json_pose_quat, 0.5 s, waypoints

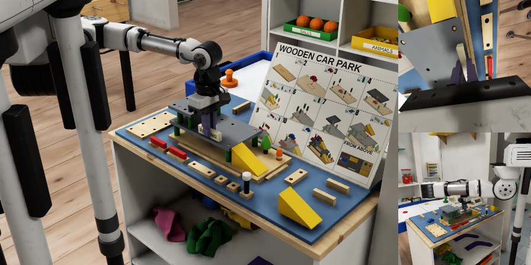R 500 -328 97, 0 0 -100, -81 59 0, 11. Base. Camera -668 -538 757, 85 18 -49, 18 -98 -4
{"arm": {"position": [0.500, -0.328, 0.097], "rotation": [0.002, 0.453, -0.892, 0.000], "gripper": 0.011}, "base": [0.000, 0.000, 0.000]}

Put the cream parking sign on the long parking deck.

{"arm": {"position": [0.500, -0.328, 0.096], "rotation": [0.000, 0.453, -0.892, 0.002], "gripper": 0.033}, "base": [0.001, 0.000, 0.000]}
